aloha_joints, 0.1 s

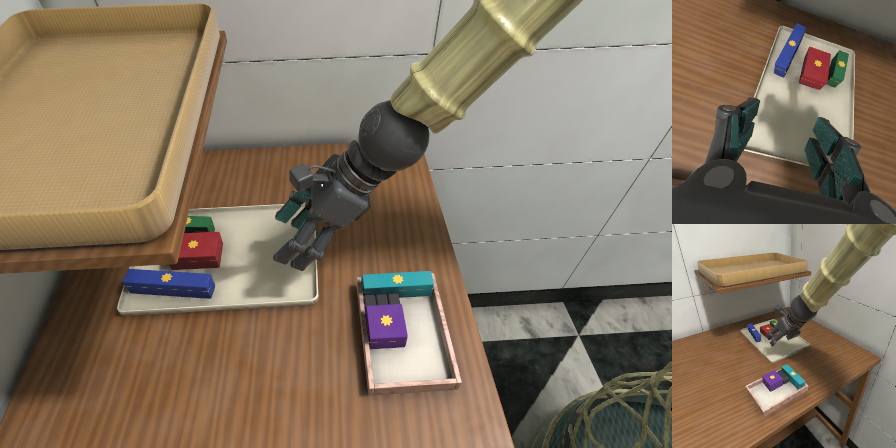R joints 140 -3 10 102 76 0 97, 882 -73 100, 59 16 -79, 25 -97 -1, 71. Torso joints 503. Camera 728 337 615, 14 -65 -75, -98 -19 -1
[2.435, -0.053, 0.173, 1.784, 1.335, 0.000, 1.699, 0.63, 0.503]

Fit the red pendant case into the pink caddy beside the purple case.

[2.402, -0.152, 0.064, 1.695, 1.313, -0.126, 1.798, 0.63, 0.504]
